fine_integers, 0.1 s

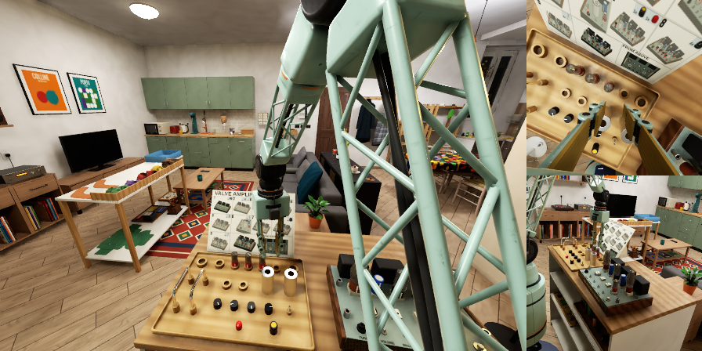R 623 -11 1024, -2 -1 -100, -6 -100 1, 44. Base. Head -17 20. Camera 69 183 1545, 90 -27 -34, -29 -96 0
62337,-1147,102437,31292,-865,-345,4351,0,0,0,-2900,3500

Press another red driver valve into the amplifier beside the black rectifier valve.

66070,458,101592,31411,-403,0,4351,9,2,3,-2895,3500
